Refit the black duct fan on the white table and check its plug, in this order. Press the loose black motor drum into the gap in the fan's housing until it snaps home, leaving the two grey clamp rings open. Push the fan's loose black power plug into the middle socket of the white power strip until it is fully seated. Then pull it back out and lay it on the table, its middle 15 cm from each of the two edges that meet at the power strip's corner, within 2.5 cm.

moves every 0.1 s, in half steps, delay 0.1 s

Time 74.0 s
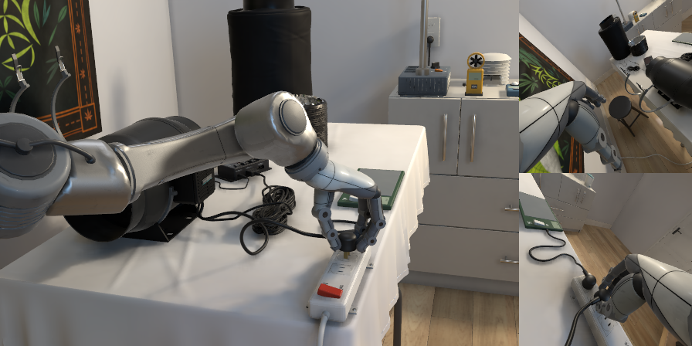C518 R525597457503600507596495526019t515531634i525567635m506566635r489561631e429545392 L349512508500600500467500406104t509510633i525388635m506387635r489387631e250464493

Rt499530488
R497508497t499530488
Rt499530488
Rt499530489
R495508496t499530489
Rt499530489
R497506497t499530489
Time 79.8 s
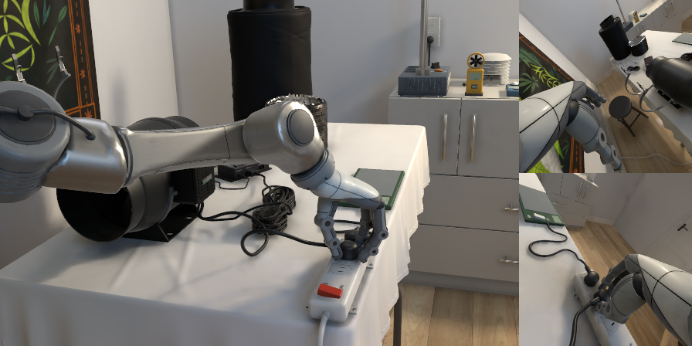C518 R526601457499600506597499526019t515530633i526566635m506564634r489561631e428539401 L348512508500600500467500406104t509510633i525388635m506387635r489387631e251464493

Rt505541482
Rt505541482
R493524496500498500500t505541482
R493512496501498496500t505541482
R493506496502500494500t505541482
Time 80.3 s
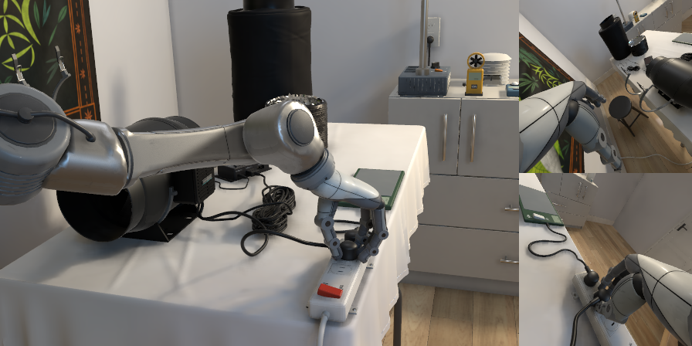C518 R526601457501600506596498526019t515530633i526566635m506564635r489561631e428542398 L349512508500600500467500406104t509510633i525388635m506387635r489387631e251464493

R493500496502500494500t505541482
R494496498t505541482
R496494499501500498500t505540482
R496490499t505539482m500487494
R496488499t505539482
